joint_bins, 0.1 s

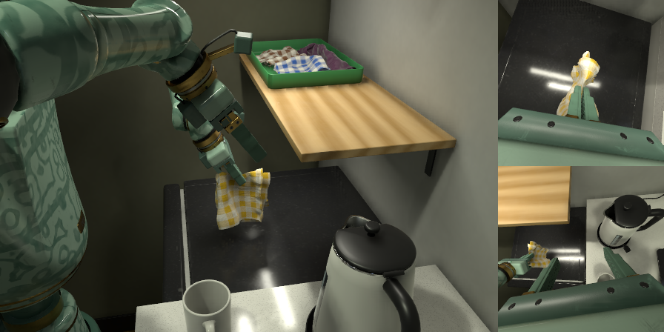R joints 144 48 -121 124 -111 74 44, 464 -188 398, 56 10 -82, 17 -99 0, 82. L joints 101 26 -118 110 75 -76 -62, 506 100 155, 51 -1 -86, -3 -100 0, 3. Torso joints 405. Base. Camera 348 -768 679, 18 86 -48, 98 -21 -1

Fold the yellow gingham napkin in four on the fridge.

128 128 128 128 128 128 128 189 128 128 128 128 128 128 128 10 128 128 128 128
